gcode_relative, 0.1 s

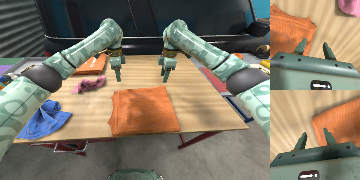R 586 -161 918, -11 0 -99, -99 4 11, 56. L 592 92 920, -10 -1 -100, 98 14 -10, 55. Base. Head 0 49. Camera 199 0 1249, 66 0 -75, 0 -100 0

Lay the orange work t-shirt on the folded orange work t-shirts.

T1 G91 G1 X2.5 Y-0.9 Z-0.5 A0.4 B0.4 C0.7 S55.6
T2 G91 G1 X0.6 Y-0.8 Z-0.5 A-0.1 B0.1 C-0.8 S55.3
